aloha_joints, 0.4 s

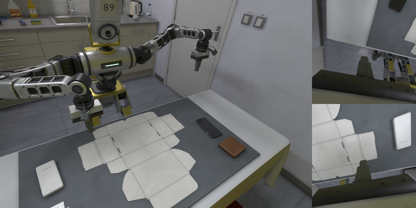R joints 103 55 -90 113 -78 97 -120, 395 -216 902, 0 0 -100, -1 -100 0, 0. L joints 42 116 -29 106 113 -99 3, 264 498 976, 0 0 -100, 0 -100 0, 0. Torso joints 275. Base. Camera 932 -298 1412, -64 48 -59, 55 83 8
[0.739, 2.026, -0.510, 1.856, 1.974, -1.734, 0.048, 0.00, 1.804, 0.952, -1.569, 1.980, -1.368, 1.687, -2.092, 0.00, 0.275, 0.000, 0.000, 0.000]

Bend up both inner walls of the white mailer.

[0.739, 2.025, -0.510, 1.855, 1.973, -1.734, 0.047, 0.00, 1.774, 1.118, -1.623, 1.954, -1.440, 1.663, -2.285, 0.00, 0.275, 0.000, 0.000, 0.000]
